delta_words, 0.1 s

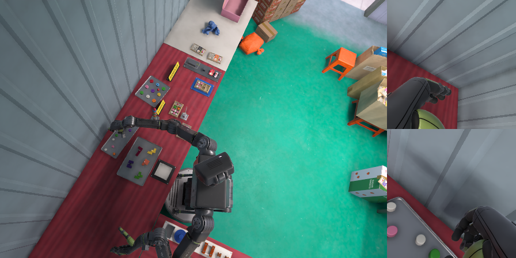R -332 1701 551, -8 99 -12, -98 -6 20, 12, tips 17 28 106, 18 67 108, 6 43 74, -10 40 66, -21 39 59. L -200 1337 -132, -90 18 39, 29 -42 86, 96, tips 15 12 123, 21 -106 124, 4 -106 125, -13 -107 122, -28 -104 102. Base. Camera 1761, 13 93 33, 99 -14 0

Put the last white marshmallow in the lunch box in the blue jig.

R left 20 down 21 near 24 tipaway 2 cw 1i500500499m500500500r500500500l500500500 L right 0 tipaway 0 B500500500
